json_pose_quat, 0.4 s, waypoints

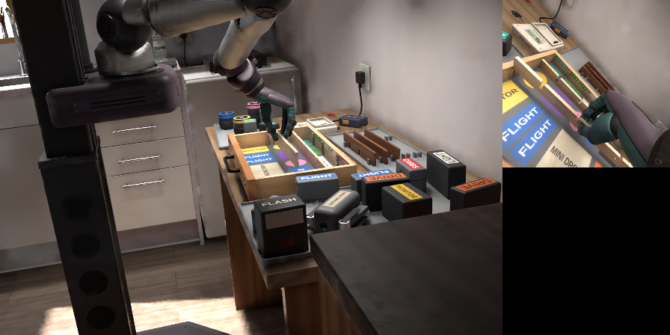R 406 89 845, 1 -8 -100, 100 8 0, 2, tips 16 36 125, 21 54 126, 4 52 125, -12 50 122, -28 49 109. Base. Camera 68 -1181 1195, 19 93 -31, 97 -23 -10
{"arm": {"position": [0.406, 0.089, 0.845], "rotation": [0.030, 0.678, 0.734, -0.026], "gripper": 0.002, "thumb": [0.016, 0.036, 0.125], "index": [0.021, 0.054, 0.126], "middle": [0.004, 0.052, 0.125], "ring": [-0.012, 0.050, 0.122], "little": [-0.028, 0.049, 0.109]}, "base": [0.000, 0.000, 0.000]}

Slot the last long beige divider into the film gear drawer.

{"arm": {"position": [0.407, 0.092, 0.841], "rotation": [0.028, 0.678, 0.734, -0.027], "gripper": 0.000, "thumb": [0.015, 0.043, 0.123], "index": [0.021, 0.050, 0.125], "middle": [0.004, 0.051, 0.125], "ring": [-0.012, 0.049, 0.122]}}
